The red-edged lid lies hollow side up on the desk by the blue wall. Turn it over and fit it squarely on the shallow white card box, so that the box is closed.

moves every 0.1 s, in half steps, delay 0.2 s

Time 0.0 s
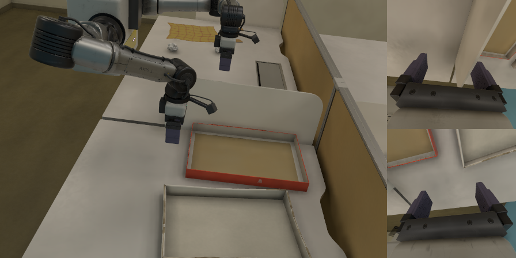C532 R501659495500600500492500400094e432584462 L542645597500600500492500400094e538611678

hold
B501500497
B504500488
B509500476
B513500464
B517501453
B521502443
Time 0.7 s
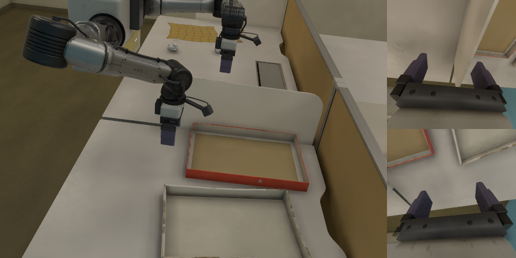C532 R498659492500600500487500401094e429584462 L543645591500600500487500401094e543611674

B524502436
B527504430
B528506425
B529507422
B528509422
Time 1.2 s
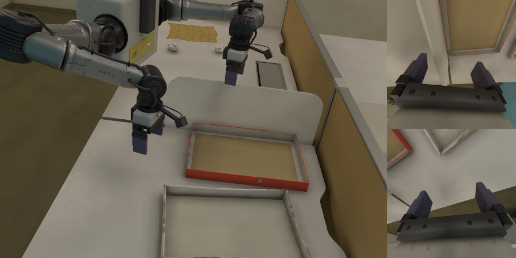C532 R481659478500600500464500407094e408584465 L549645565500600500464500407094e566611647

B527511424
B525511428
B522511434
B518512441
B515511449
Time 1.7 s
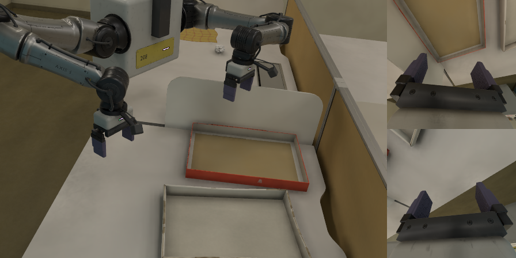C532 R459659472500600500440500420094e385584480 L549645536500600500440500420094e587611610

B512508459
B509506470
B505504483
hold
hold
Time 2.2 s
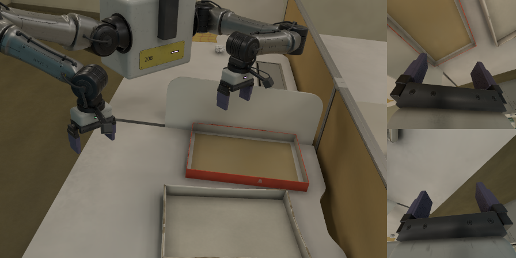C532 R446659473500600500428500431094e373584494 L544645522500600500428500431094e595611586

hold
hold
hold
hold
L493508492498492497460
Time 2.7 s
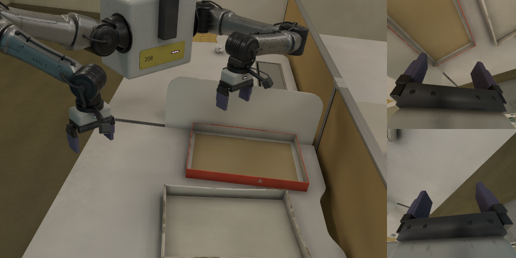C532 R446659474500600500427500431094e372584495 L544645522500600500428500431094e595611585

L486516485496482493460
L478524478494474490460
L474530476495472487460
L473536474494470485460
L475540473492468486464
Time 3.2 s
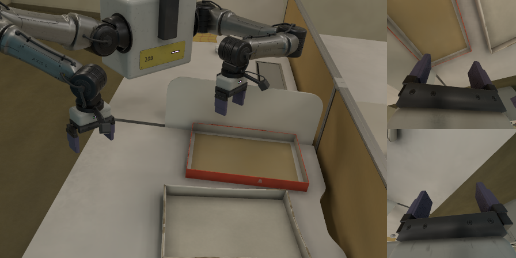C532 R446659474500600500427500431094e372584495 L541649519506600497438502421076e593611582

L475542473492468486500
L473546474494468485500
L473554474494468485500
L472562472492468486500
L473574474492468486500
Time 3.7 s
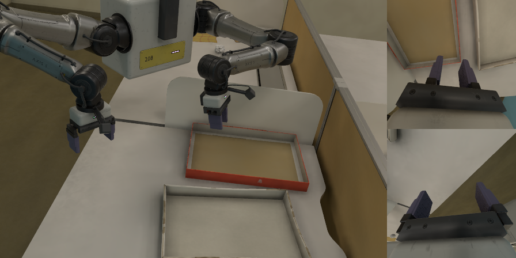C532 R446659474500600500427500431094e372584495 L534661511521598496465504406036e584614571

L475586477493470488500e452538465
L481590483494478490500
L488586486496484493500
L493574492498490497500
L496558498
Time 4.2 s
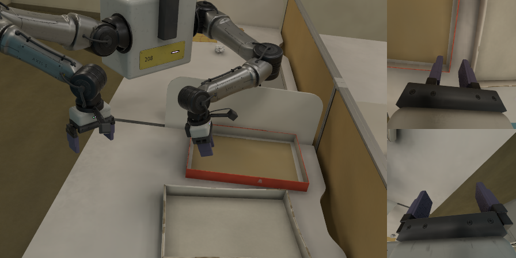C532 R446659474500600500427500431094e372584495 L528683505533594497491501400036e572624562

L500532500
hold
hold
hold
L497518499
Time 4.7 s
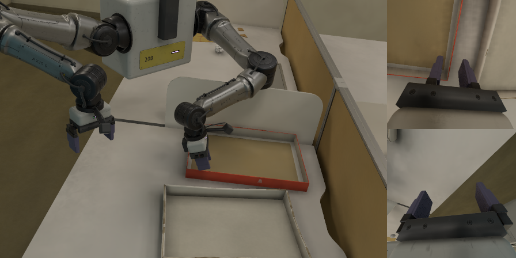C532 R446659474500600500427500431094e372584495 L527693505534594498494500400036e569632561

L497538499
L498546501
L501544502499500498500e490520499
L500536500e493512500
L500526500
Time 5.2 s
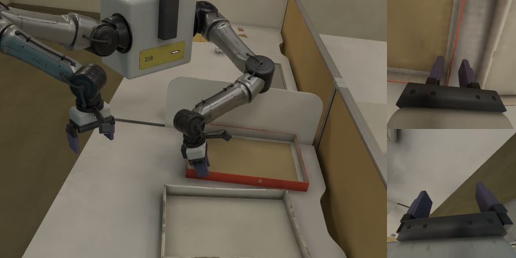C532 R446659474500600500427500431094e372584495 L527700505534594498494500400036e568636562

L500514500
hold
hold
L500500500500500500464
hold
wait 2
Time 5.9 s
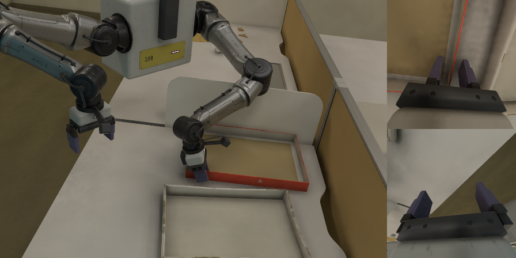C532 R446659474500600500427500431094e372584495 L527705505535594497494500400036e566639562

hold
hold
hold
hold
R503502501499500498466 L501496497
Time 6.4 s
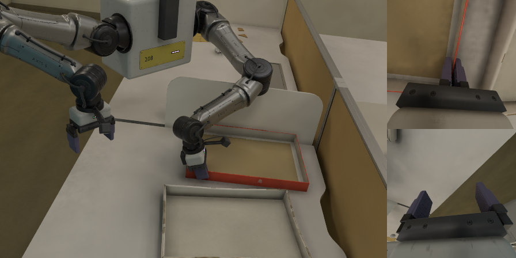C532 R446659474500600500427500431094e372584495 L527705505535594498494500400003e566639562

R521510500498498492500 L504478491496500500500
R540520497494494482500 L512456484489500502500
R556526497492492475500 L516438477484498500500
R569528499489490469500 L518426471478498499500
R574528501488488468500 L515418466474500499500e520450502
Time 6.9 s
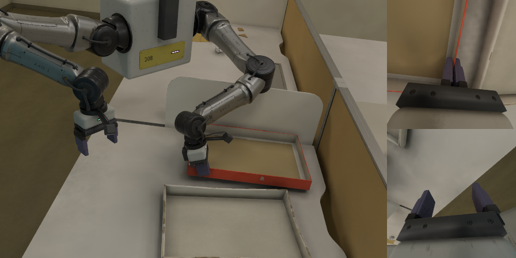C532 R452662473509600497430504429076e372588493 L529699502533594492494494400003e568636562

R573526502488488468500 L513416467472500500500e522450506
R564520502490492471500e495582491 L511426471473498502500e518460508
R555514503492494475500 L508438477477498500500
R554510501490492476500 L506440478477500500500
R561506502490490471500 L506432474472500500500
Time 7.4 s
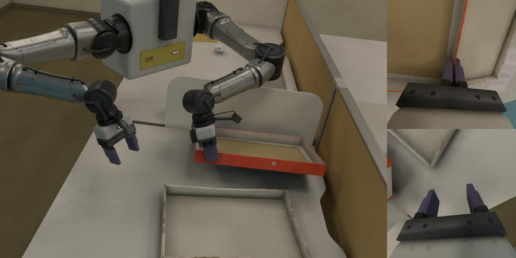C532 R470668474537592490439516422060e372613488 L532678494533589470496469405003e574625564

R567508507490488467500 L509430476469498499500
R567506512490488467500 L509430479469498499500
R564502511488488468500 L505430481469500499500
R562498510487488466500 L505432481469498499500
R558494512489488465500 L506436483469498499500e512466509
